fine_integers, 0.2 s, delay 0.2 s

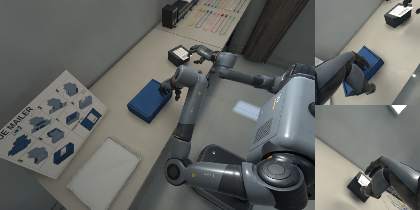R 547 -330 929, 58 -16 -80, 78 -15 60, 37, tips 17 21 123, 26 74 125, 6 75 125, -15 76 121. L 524 -17 929, -14 5 -99, -94 30 15, 52, tips 17 -13 123, 27 -81 125, 6 -81 124, -16 -82 121. Base. Camera 320 418 1565, 31 -45 -84, -85 -52 -4
54726,-32979,92916,19877,16195,4969,3724,1651,2080,12309,2598,7383,12469,560,7525,12457,-1519,7605,12096,52372,-1664,92917,18010,-24642,-1851,5173,1702,-1296,12318,2665,-8103,12496,560,-8135,12405,-1570,-8166,12105,0,0,0

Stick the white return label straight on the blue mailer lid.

55754,-36400,89031,19459,12910,6175,4150,1693,1782,12334,2583,7610,12431,560,7598,12480,-1553,7584,12093,52381,-1666,92906,18016,-24649,-1847,5152,1710,-1273,12318,2655,-8083,12480,560,-8141,12401,-1596,-8109,12103,2,-1,-4
